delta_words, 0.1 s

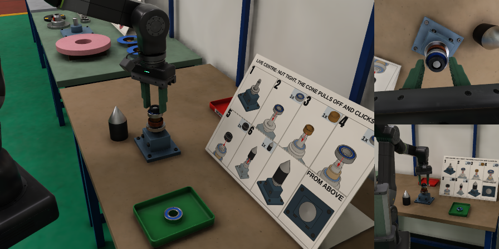R -85 458 863, 0 100 0, -84 0 55, 42. Base. Camera 595, 0 51 86, 100 0 0

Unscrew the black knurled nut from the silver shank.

R down 2 close 40 B500500500
